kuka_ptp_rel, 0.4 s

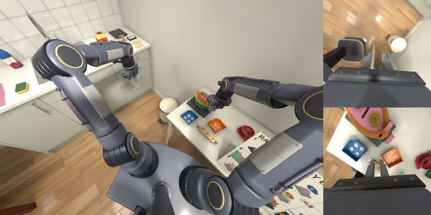R joints -12 36 -1 96 -24 54 7, 484 -142 165, 1 0 -100, 33 -94 0, 15. L joints 34 25 21 86 -30 68 86, 469 400 219, 0 0 -100, 100 0 0, 29. Torso joints 590. Base. Camera 38 26 749, 49 20 -85, 37 -93 0

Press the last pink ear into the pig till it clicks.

R: PTP_REL {A1 3.06, A2 0.84, A3 2.90, A4 13.00, A5 -8.59, A6 -11.63, A7 -16.36}
